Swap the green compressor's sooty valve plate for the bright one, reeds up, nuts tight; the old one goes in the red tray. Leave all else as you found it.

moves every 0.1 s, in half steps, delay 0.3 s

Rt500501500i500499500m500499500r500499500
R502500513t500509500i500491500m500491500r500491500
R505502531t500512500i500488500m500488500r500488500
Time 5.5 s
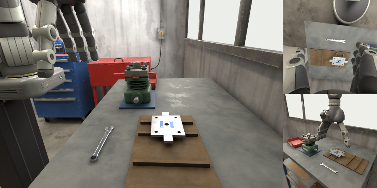C520 R463508345500600500502500600152t500408676i530590678m500590678r470590678e391415408

R509504561t500510499i500489499m500489499r500489499
R513506588500502500500t500508499i500490499m500490499r500490499
R513508606t500507500i500489500m500489500r500489500
R516508613500502500500t500507500i500488500m500488500r500488500
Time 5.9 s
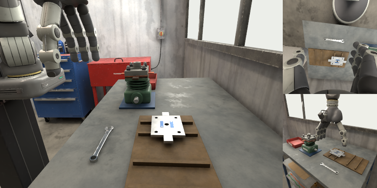C520 R464509350500600500502500600138t500418677i530579679m500579679r470579679e390415410

R516508613500502500500t500507500i500488500m500488500r500488500
R516508613502502500500t500508500i500495500m500495500r500495500
R516508615502502500500t500508499i500495500m500495500r500495500
R516508615502502500500t500509499
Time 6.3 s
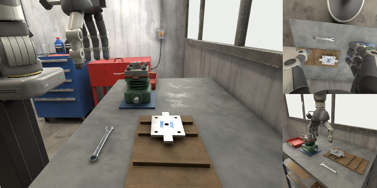C520 R467511373500600499504501600116t500426676i530565678m500565678r470565678e386412420

R516508613502502500500t500501500i500499500m500499500r500499500
R516508613t500505501i500495500m500495500r500495500
R518508613502502498500t500503500i500499500m500499500r500499500
R516510615t500505500i500498500m500498500r500498500
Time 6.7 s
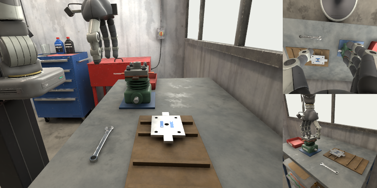C520 R471513399500600499506501600101t500435676i530559678m500559678r470559678e382411427

R516508613500502500500t500513500i500494500m500494500r500494500
R517508611t500502500i500501500m500501500r500501500
R514512592502502500500
R509518565
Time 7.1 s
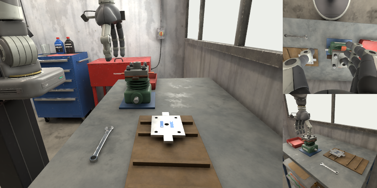C520 R474515425500600499507501600095t500439676i530557678m500557678r470557678e381411430

R504522535
R502524511
R500518500
R500508498
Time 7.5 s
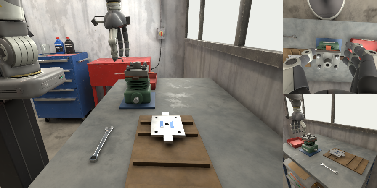C520 R477518443500600499509501600094t500441676i530558678m500558678r470558678e386412430

hold
hold
R499522496
R506542491
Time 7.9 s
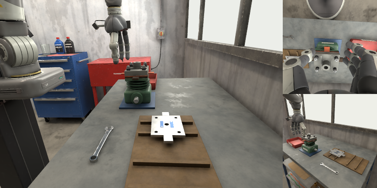C520 R477521444500600500509500600094t500440676i530558678m500558678r470558678e388412429

R540532491
R577510491e574520462
R593500492
R593500490500500498500
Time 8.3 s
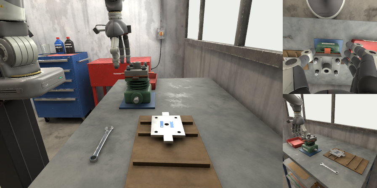C520 R478527442500600500509500600094t500440676i530558678m500558678r470558678e390412428

R600500500t500506500
R594502495
R591498490t500501500
R595496493t500506500
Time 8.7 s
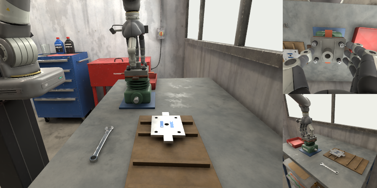C520 R498527441500600500509500600097t500438676i530558678m500558678r470558678e408418421

R557502486
R513498474
R472496477
R448498497
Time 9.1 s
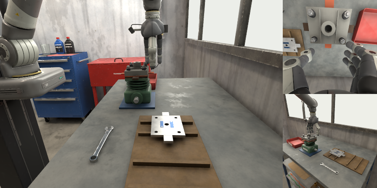C520 R516527439499600500509500600096t500438676i530558678m500558678r470558678e425427417

R436500507
R430498504i500492500
R437498503
R435502502i500499500m500492500
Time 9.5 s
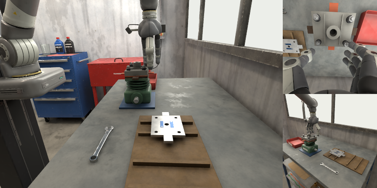C520 R511527436500600500509500600095t500440676i530564678m500558678r470558678e421425417

R436500505m500494500
R433500502m500498500r500494500
R431500500r500492500
R436498505i500496500r500497500
